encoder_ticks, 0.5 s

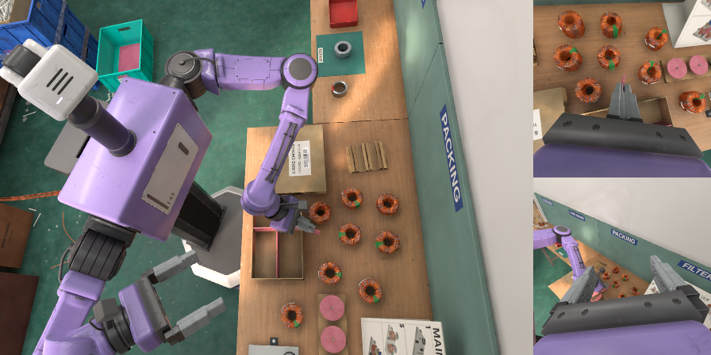R joints 146 97 83 133 111 65 -39, 377 -206 581, 58 76 -29, 81 -51 29, 94. L joints 82 26 77 119 6 102 70, 461 17 146, 60 -1 -80, 0 -100 1, 2. Torso joints 813. Base. Camera 582 -177 1165, -26 27 -92, 92 35 -16
3712,3147,2994,3559,3312,2785,1606,94,2981,2342,2919,3406,2121,3205,2847,2,813,0,0,2048

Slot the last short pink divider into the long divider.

3712,3146,2994,3559,3313,2783,1607,94,2973,2104,2907,3251,2106,3431,2980,0,813,0,0,2048
